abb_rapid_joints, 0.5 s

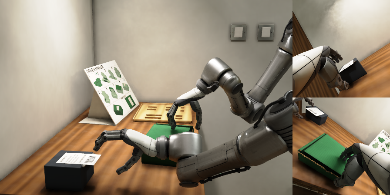R joints 27 8 -47 116 -7 -109 58, 538 -24 100, -1 0 -100, 99 -11 -1, 72, tips 11 7 134, 25 95 135, 6 95 135, -12 96 131. L joints 43 52 -79 83 -51 -52 132, 754 259 87, 77 -1 -64, -64 1 -77, 79, tips 11 -3 134, 25 -99 136, 7 -98 135, -11 -99 131. Torso joints 779. Base. Camera 538 1118 463, 12 -97 -22, -99 -13 -1
T_ROB_R: MoveAbsJ [26.8,8.1,-47.2,116.3,-7.1,-108.6,58.3], vmax, fine, tool0;
T_ROB_R: g_MoveTo 72.1;
T_ROB_R: Set_thumb [11.5,6.9,133.5];
T_ROB_R: Set_index [25.0,95.1,135.0];
T_ROB_R: Set_middle [6.3,95.2,135.2];
T_ROB_R: Set_ring [-11.6,95.7,131.3];
T_ROB_L: MoveAbsJ [43.2,51.9,-79.4,83.1,-50.7,-52.2,131.8], vmax, fine, tool0;
T_ROB_L: g_MoveTo 79.3;
T_ROB_L: Set_thumb [10.8,-3.0,133.8];
T_ROB_L: Set_index [25.0,-98.8,135.6];
T_ROB_L: Set_middle [6.6,-98.3,134.8];
T_ROB_L: Set_ring [-11.4,-98.9,131.2];
Set_torso [778.7];
Set_base [0.0,0.0,0.0];

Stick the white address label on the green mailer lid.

T_ROB_R: MoveAbsJ [26.8,8.0,-47.2,116.4,-7.1,-108.8,58.3], vmax, fine, tool0;
T_ROB_R: Set_thumb [11.0,6.8,133.5];
T_ROB_R: Set_index [24.7,96.1,135.5];
T_ROB_R: Set_middle [6.3,95.2,135.1];
T_ROB_R: Set_ring [-11.6,95.9,131.3];
T_ROB_L: MoveAbsJ [46.6,47.1,-79.6,71.5,-52.2,-46.6,136.5], vmax, fine, tool0;
T_ROB_L: g_MoveTo 43.1;
T_ROB_L: Set_thumb [14.2,-22.6,133.8];
T_ROB_L: Set_index [25.0,-81.0,135.4];
T_ROB_L: Set_middle [6.6,-78.4,134.9];
T_ROB_L: Set_ring [-11.3,-79.2,131.2];
